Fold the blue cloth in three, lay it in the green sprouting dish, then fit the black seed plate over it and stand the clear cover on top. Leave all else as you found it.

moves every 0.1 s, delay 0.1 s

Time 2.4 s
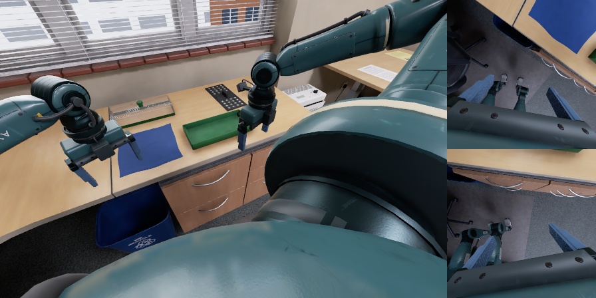C548 R525598346500600499571500570110e587510321 L430596316500600499571500570110e400544247 E455547

hold
E510497
E535491
E569482
E601474
E620469
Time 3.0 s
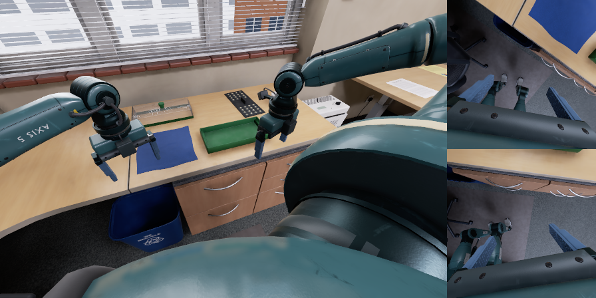C544 R550599337500600499585500553110e606511299 L451598329500600499585500553110e407545268 E468544

E621469
E604473
E572481
hold
hold
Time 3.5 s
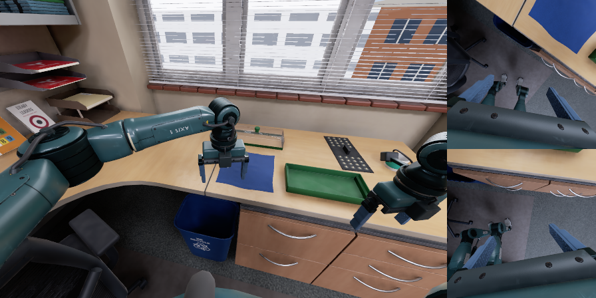C537 R595602300500600499600500507110e627514240 L503600338500600499600500507110e436548305 E495536

hold
hold
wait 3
B504497497
B513491489
B526483478
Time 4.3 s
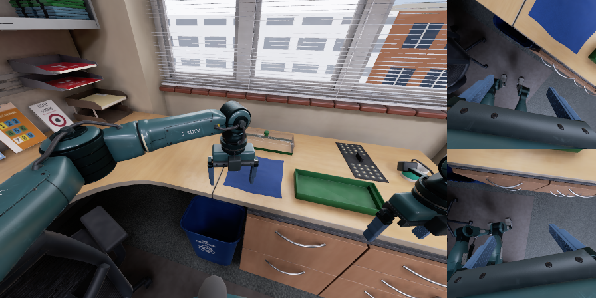C537 R597602296500600499600500504110e627514236 L507601338500600500600500504110e439548307 E497536

B537476468
B545470461
B550466457
B552464456
B549466458
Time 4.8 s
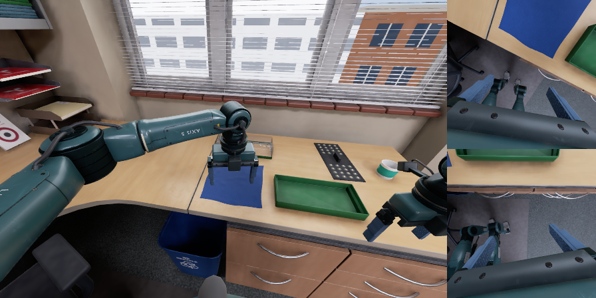C537 R597602296500600499600500504110e629514237 L507601338500600499600500504110e442548311 E497536

B544469462
B536475468
B526483478
B513492488
hold
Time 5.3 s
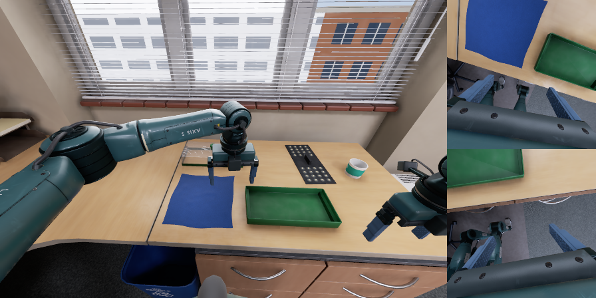C537 R597603296499600499600501504110e627514235 L507601338499600499600501504110e438548307 E497536

hold
hold
hold
hold
hold
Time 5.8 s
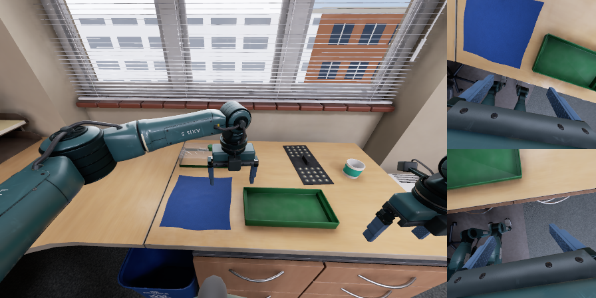C537 R597603296500600499600500504110e627514236 L507601338500600499600500504110e438548307 E497536

hold
R500502500 L500502500
R500507500e500507500 L500507500e500507500
R500514500e500514500 L500514500e500514500
R500520500e500520500 L500520500e500520500
R500524500e501523501 L500524500e500523500
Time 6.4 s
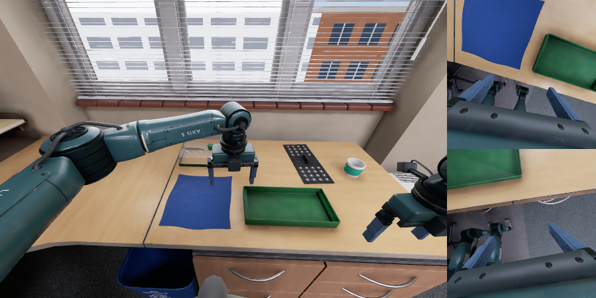C537 R597603296500600499600500504110e627516236 L507601338500600499600500504110e438549307 E497536

R500525500e501523501 L500525500e500523500
R500524500e500522501 L500524500e500522500
R500522500e500522500 L500522500e500522500
R500521500e500521500 L500521500e500521500
R500521500e500521500 L500521500e500521500
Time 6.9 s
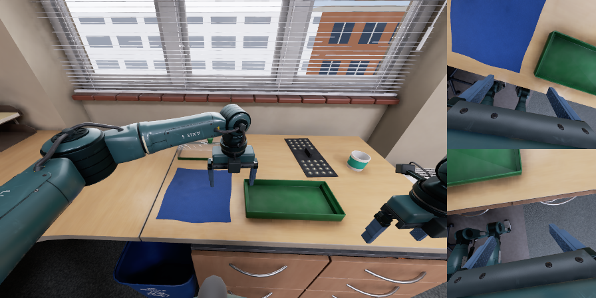C537 R597604296500600499600500504110e627516236 L507602338500600499600500504110e438550307 E497536

R500521500e500522500 L500521500e500521500
R500521500e500521500 L500521500e500521500
R500520500e500520500 L500520500e500520500
R500519500e500519500 L500519500e500520500
R500519500e500519500 L500519500e500519500
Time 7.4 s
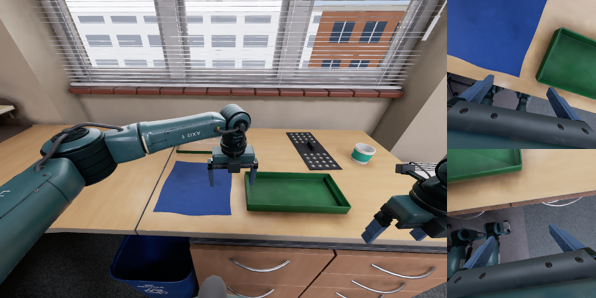C537 R597604296500600499600500504110e627516236 L507603338500600499600500504110e438550307 E497536

R500519500e500520500 L500519500e500519500
R500520500e500520500 L500520500e500520500
R500516500e499518499 L500516500e500518500
R500511500e498514498 L500511500e500514500
hold
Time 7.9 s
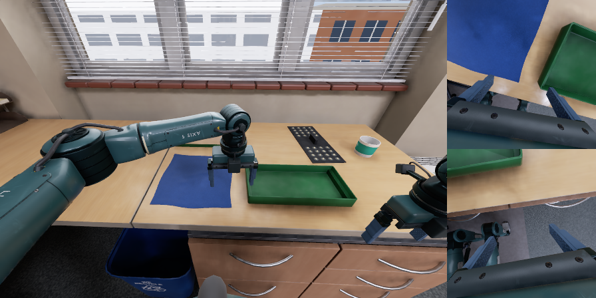C537 R597604296500600499600500504110e627516236 L507602338500600499600500504110e438549307 E497536

hold
hold
hold
hold
Re502504499
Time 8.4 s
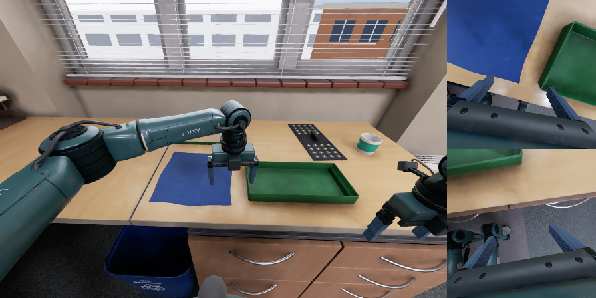C537 R597602296500600499600500504110e627514236 L507601338500600499600500504110e438548307 E497536

Re506514496
Re509523493
Re509526493
Re507525496
Re506523496
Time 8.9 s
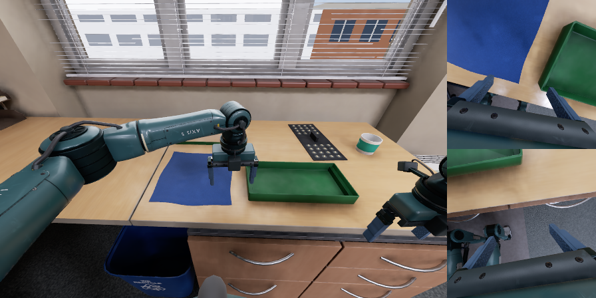C537 R597602296499600499600501504110e630522234 L507601338500600499600500504110e438548307 E497536

Re505520496
Re504518497
Re503515498
R500500500e502514499
Re502513499
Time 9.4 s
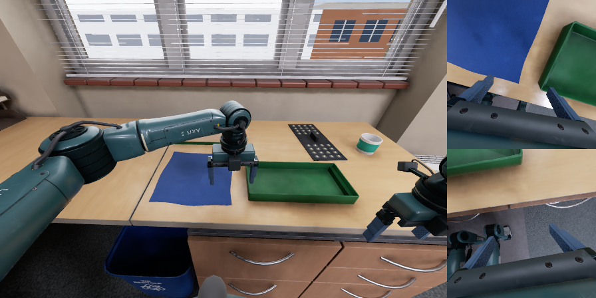C537 R597603296499600500600501504110e632534232 L507601338500600499600500504110e438548307 E497536

Re502512498
hold
Re501510500
R499500500500500500460 L500500500500500500460
R495498505501500500460 L497500502501500500460
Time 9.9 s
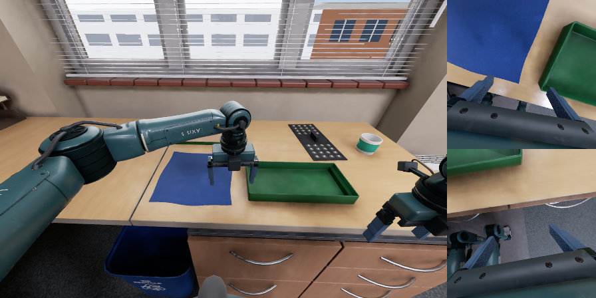C537 R597603296499600499600501504110e633539231 L507601338500600499600500504110e438548307 E497536

R490498509501500500460 L493500506502500500460
R480495520503501500460 L486501512504501500460
R469492530506502500462 L480502517505502500460
R459491539508502500500 L473502523507502500468
R453491543508502500500e487526560 L469502526508502499500
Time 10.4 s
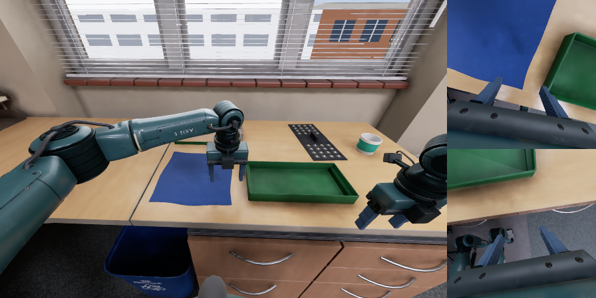C537 R587600306499600506600500502065e632548247 L500601344500600506600500502069e432547307 E497536

R451494545508502500500e480523563 L468502526509502499500
R450495545509502500500e473523561 L468502526508502500500
R449498545509502500500e469521557 L468501526508502500500
R449498545509502500500 L468501526509502500500
R449498545509502500500 L468502526509502500500
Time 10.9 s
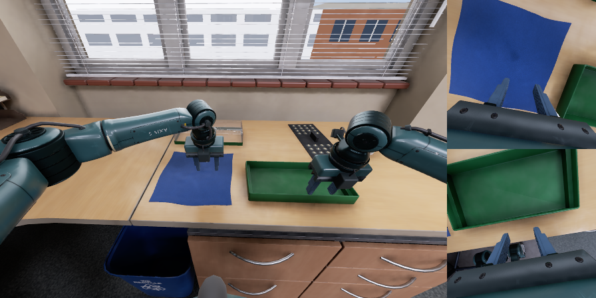C537 R562598330500598520600500499050e618559278 L484602358502598520600499498050e419548304 E497536

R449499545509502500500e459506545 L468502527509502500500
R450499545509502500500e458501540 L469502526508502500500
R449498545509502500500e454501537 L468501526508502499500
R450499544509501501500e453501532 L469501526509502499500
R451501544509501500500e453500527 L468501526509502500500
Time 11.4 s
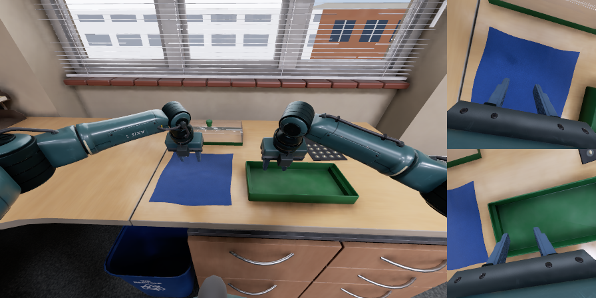C537 R535597354502594535600500495050e595560299 L468603372504594535600498495050e410549300 E497536

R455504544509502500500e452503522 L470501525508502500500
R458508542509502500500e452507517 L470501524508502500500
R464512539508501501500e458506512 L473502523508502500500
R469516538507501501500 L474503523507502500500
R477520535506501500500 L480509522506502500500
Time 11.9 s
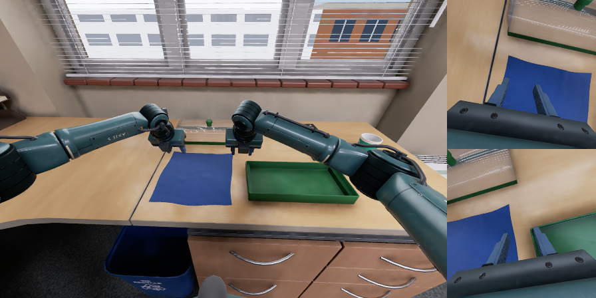C537 R513600376503588548600501492050e571562308 L453604385506587548600499490050e405551298 E497536

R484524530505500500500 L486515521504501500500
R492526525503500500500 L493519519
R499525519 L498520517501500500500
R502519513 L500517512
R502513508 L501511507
